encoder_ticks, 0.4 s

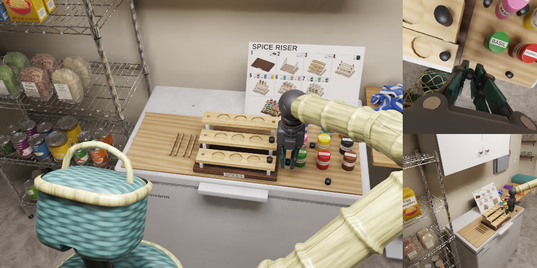R joints 157 48 19 115 -57 -67 40, 631 -374 104, 0 1 -100, -11 -99 -1, 15. Torso joints 496. Camera -277 -271 1077, 72 14 -68, 11 -99 -8
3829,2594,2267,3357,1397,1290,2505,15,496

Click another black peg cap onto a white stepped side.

3805,2507,2349,3337,1474,1281,2549,8,496
